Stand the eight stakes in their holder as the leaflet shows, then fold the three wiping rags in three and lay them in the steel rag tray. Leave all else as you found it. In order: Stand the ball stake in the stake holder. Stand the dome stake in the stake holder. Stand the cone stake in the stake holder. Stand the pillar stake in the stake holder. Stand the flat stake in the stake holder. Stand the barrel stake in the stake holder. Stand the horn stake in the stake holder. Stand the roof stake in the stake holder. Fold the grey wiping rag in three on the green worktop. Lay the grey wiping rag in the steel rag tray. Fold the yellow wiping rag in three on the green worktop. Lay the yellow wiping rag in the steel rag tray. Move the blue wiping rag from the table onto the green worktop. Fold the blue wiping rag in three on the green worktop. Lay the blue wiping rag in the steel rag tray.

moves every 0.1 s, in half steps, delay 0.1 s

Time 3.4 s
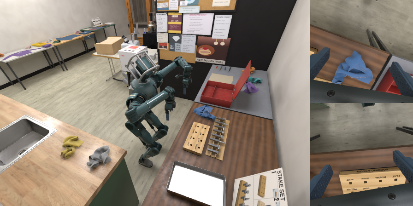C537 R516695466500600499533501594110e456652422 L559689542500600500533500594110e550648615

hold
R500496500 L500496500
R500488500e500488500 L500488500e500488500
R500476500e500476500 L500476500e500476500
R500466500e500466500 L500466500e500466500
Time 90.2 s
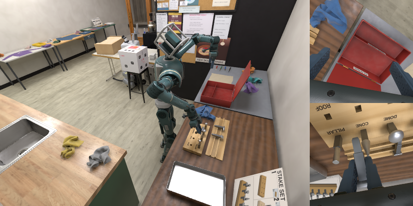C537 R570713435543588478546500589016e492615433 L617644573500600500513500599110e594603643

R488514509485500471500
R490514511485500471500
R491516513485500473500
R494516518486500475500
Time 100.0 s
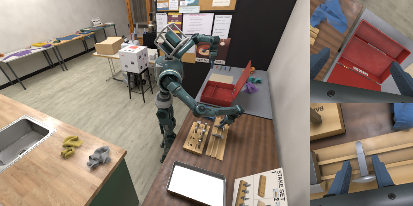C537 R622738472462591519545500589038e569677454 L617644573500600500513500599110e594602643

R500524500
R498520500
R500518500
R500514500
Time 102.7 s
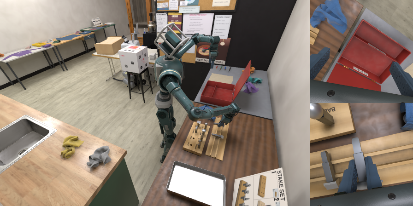C537 R616730466474596513546500589016e556675442 L617644572500600500513500599110e594603643

R461468468492500485500
R461468466492500485500
R461468466492500485500e441464461
R461468468492500485500
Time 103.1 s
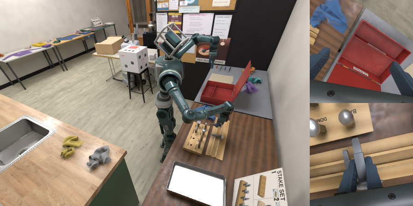C537 R609724459484598508546500589016e546672435 L617644573500600500513500599110e594603643

R459470469492500485500
R455476474492500485500
R452484481492500483500
R449488484490500484500
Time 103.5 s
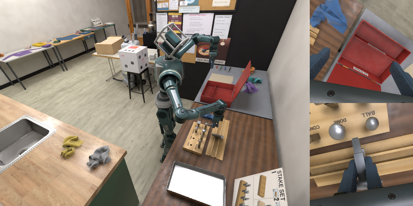C537 R599718453496600502546500589016e532662427 L617644573500600500513500599110e594602643

R447490484490500484500
R447490486492500483500
R446490489492498483500
R446490489492498483500
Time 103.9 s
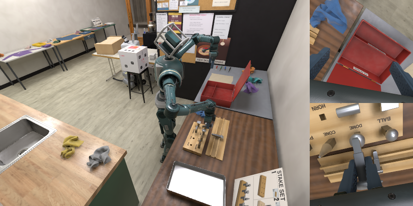C537 R586716449511599494545500589016e512642423 L617644572500600500513500599110e594602643

R445490487492500483500
R447490486492502483500
R449492486489500482500
R459502485489500480500
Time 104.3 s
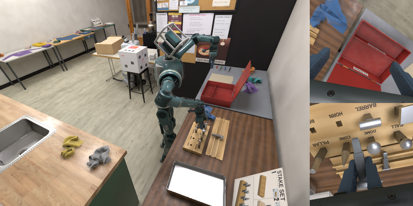C537 R576714446523597488546500589016e504626426 L617644573500600500513500599110e594602643

R470514485488500478500
R477522483488500478500
R481526482488500476500
R484528485486500475500
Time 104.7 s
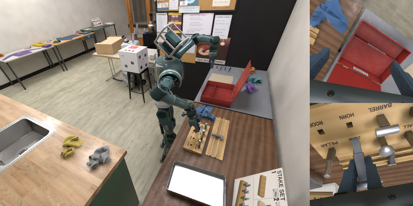C537 R568719441541589479546500589016e496618430 L617644573500600500513500599110e594602643

R487524489486500475500
R490516492485500473500
R493510496485500473500
R497504503485500473500
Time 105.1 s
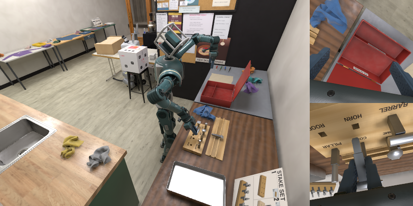C537 R566723440556578471546500589016e493623430 L617644572500600500513500599110e594602643

R497502505486500475500
R499500502488500476500
R499500502488500476500
R499500502488500478500
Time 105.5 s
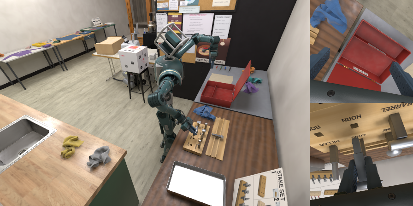C537 R565724440569563464546500589016e493629428 L617644573500600500513500599110e594602643

R499500502489500482500
R499502502490500484500
R499504502492500485500
R498506500493500489500
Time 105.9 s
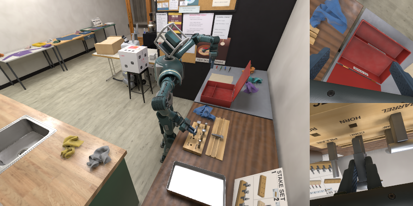C537 R565724441577549460546500589016e498635426 L617644573500600500513500599110e594602643

R498510500494500493500
R500512500497498495500
R500512500499500496500
R500510500499500496500
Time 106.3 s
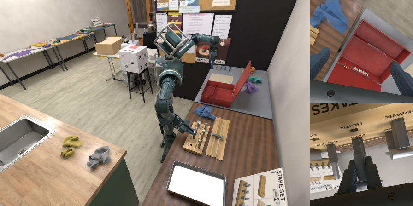C537 R565727441580544459545500589016e503640425 L617644573500600500513500599110e594602643

R500506500
hold
hold
R500500500
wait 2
R498502500
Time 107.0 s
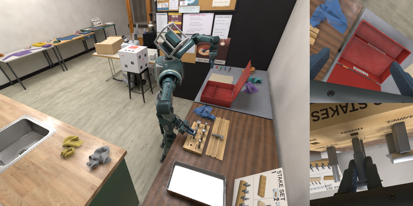C537 R565728441581543459545500589016e505642424 L617644573500600500513500599110e594602643

R498504500
R498506500
R499506502
R500506502
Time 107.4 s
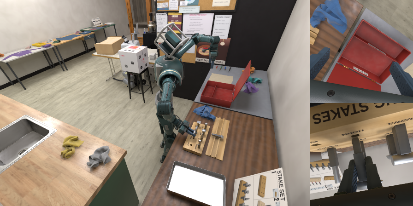C537 R565729441581542459545500589016e506643424 L617644573500600500513500599110e594602643

R500508500
R500508500
R500510500
R500510500
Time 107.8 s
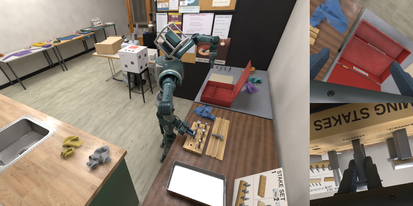C537 R565731442581542459545500589016e507645424 L617644573500600500513500599110e594602643

R500508500
R500508500
R500508500
R500510500
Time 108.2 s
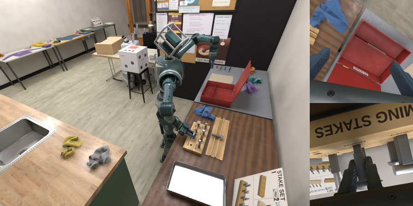C537 R565733442581542459545500589016e508646424 L617644573500600500513500599110e594602643

R500510500
R498508500
R498508500
R500506500
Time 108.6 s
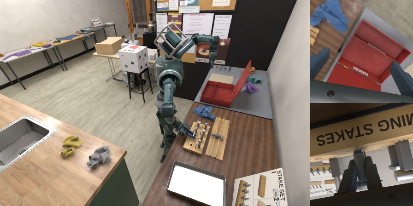C537 R565735442581543459545500589016e510648424 L617644573500600500513500599110e594602643

R500504500
R500502500
hold
hold
R500504500500500500522
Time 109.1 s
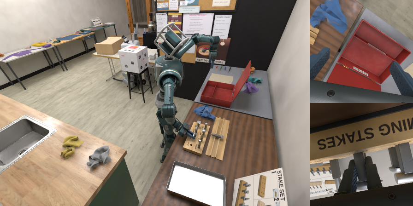C537 R565736442581542459545500589016e511649424 L617644573500600500513500599110e594602643

hold
hold
hold
hold
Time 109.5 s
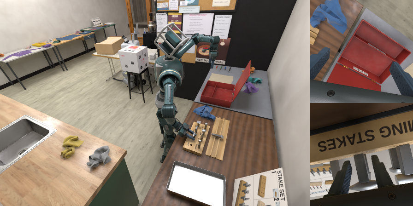C537 R565736442581542459545500589038e511650424 L617644573500600500513500599110e594602643

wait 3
R495498503500500502500
R489496507501500504500
R483496508501500506500
R480494509503500505500
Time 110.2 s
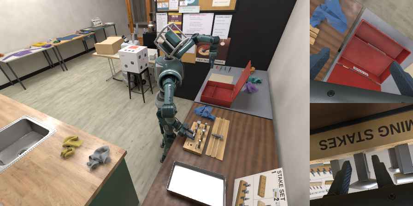C537 R563736443580544459545500589038e510648424 L617644573500600500513500599110e594602643

R476494512504500507500
R477494514504500509500
R480496511507500513500
R485498508511500518500
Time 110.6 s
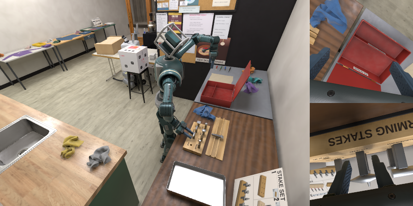C537 R558735445577550461545500589038e506644424 L617644573500600500513500599110e594602643

R491498504512500522500e474458504 Le500500500
R493498504512500526500
R493500504515500529500
R493498504517500529500
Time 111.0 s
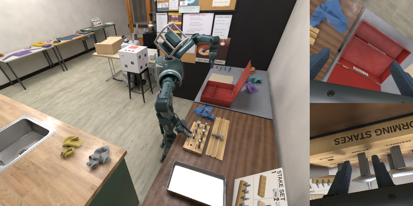C537 R556734446568565465546501589038e502637425 L617644573500600500513500599110e594602643

R491498504517500529500
R491498504515500529500
R491498504516500531500
R491496504516500531500
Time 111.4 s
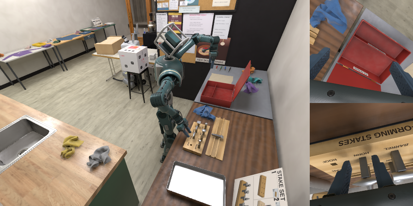C537 R554734447551582474546500589038e496628427 L617644573500600500513500599110e594602643

R495490505515500529500
R499482504515500529500
R503472505515500527500
R506466507515500527500
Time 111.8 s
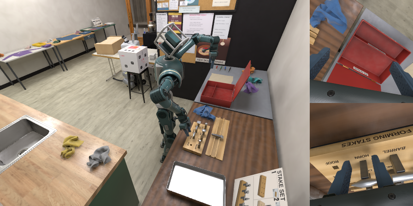C537 R553730447528595485545501589038e498618429 L617644573500600500513500599110e594602643

R510466508514500525500
R516468506514500525500
R528472505512500524500
R541478507511500520500
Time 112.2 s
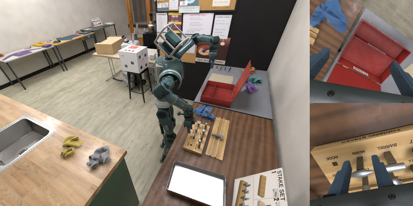C537 R555724449512599494545500589038e502614430 L617644573500600500513500599110e594602643

R551482506511500518500
R555482505511500518500
R555482505509500518500
R555484505508502517500
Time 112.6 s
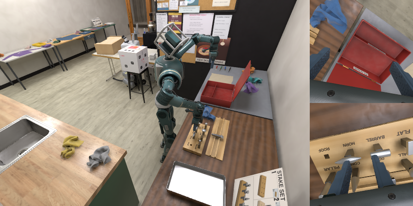C537 R568718450495600503545500589038e509631424 L617644573500600500513500599110e594602643

R554492503508502515500
R556500501508500515500
R557512496508500515500e560608510
R558522492505500513500
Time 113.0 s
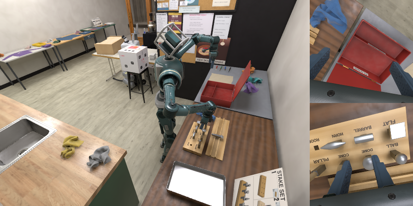C537 R580717451483598509546499589038e519656424 L617644573500600500513500599110e594602643

R558528492505500511500
R556530495505500511500
R556528495505500511500
R556528495505500511500
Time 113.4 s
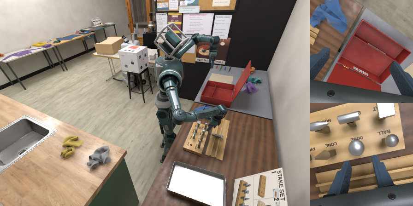C537 R591722450475596513545500589038e531668429 L617644573500600500513500599110e594602643

R552526494504500509500e568518527
R548524493504500509500e563504524
R544522493504500507500e558506525
R538524495504500507500e550510529
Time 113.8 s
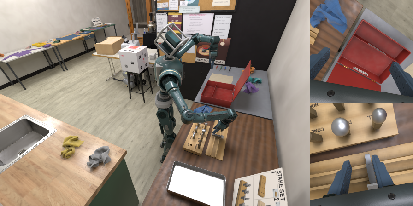C537 R603728449466593517545500589038e546673435 L617644573500600500513500599110e594602643

R528528495
R518530498500500502500
R510532498
R503532497
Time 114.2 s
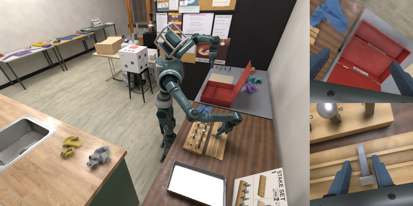C537 R610735449462591519545500589038e556676442 L617644573500600500513500599110e594602643

R502532500
R500528500
R500524500
R500518500
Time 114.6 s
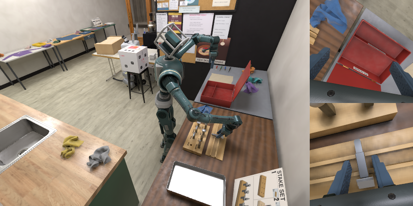C537 R610741448462591519545500589038e556677443 L617644573500600500513500599110e594602643

R500514500
R500510500
R500506500
hold
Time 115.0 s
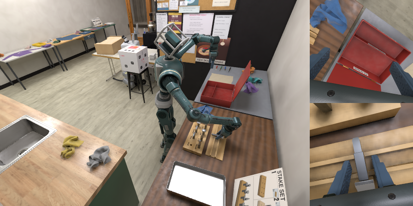C537 R610744448462591519545500589038e557679444 L617644573500600500513500599110e594603643

hold
hold
R500500500500500500462
hold
hold
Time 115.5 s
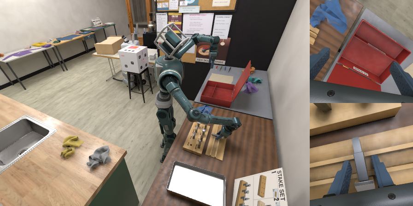C537 R610745448463591519545500589034e557679444 L617644573500600500513500599110e594603643

hold
hold
hold
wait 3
Re501506504
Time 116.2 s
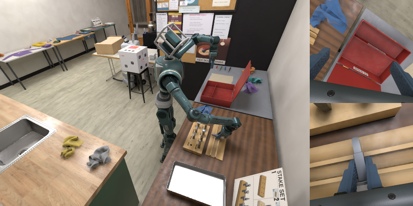C537 R610745448463591519545500589016e557679444 L617644573500600500513500599110e594603643

R500498500e500514508
Re500514508
R500492500
R500484500
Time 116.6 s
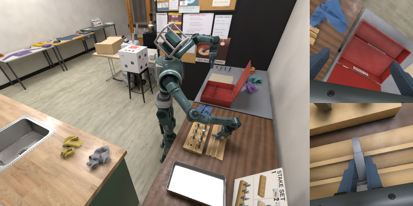C537 R610744449462591519545500589016e556681445 L617644573500600500513500599110e594603643

R500476500500500498500
R500470500497500497500
R496464499497500495500
R491462498499500494500
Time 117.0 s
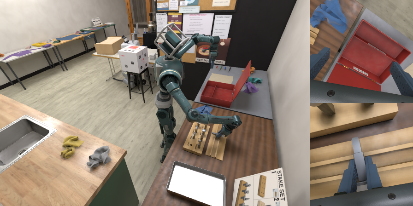C537 R610739448464592518545500589016e554679443 L617644573500600500513500599110e594603643

R485462496496500493500e467498481
R478460493493500489500
R471456491493500487500
R467454490493500487500
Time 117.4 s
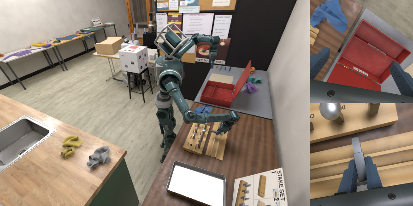C537 R607731447470594515545500589016e547678439 L618644573500600500513500599110e594603643

R464454488492500485500
R462456489492500483500
R459462492492500483500
R457470492491500482500
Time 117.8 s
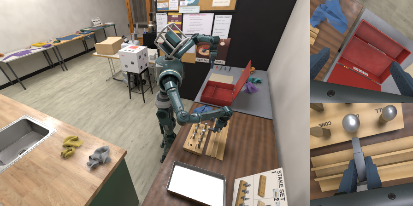C537 R599721444482598509545500589016e534672431 L618644573500600500513500599110e594603643

R455474492491500480500
R453476493489500480500
R455478494489500482500
R458478496491498482500
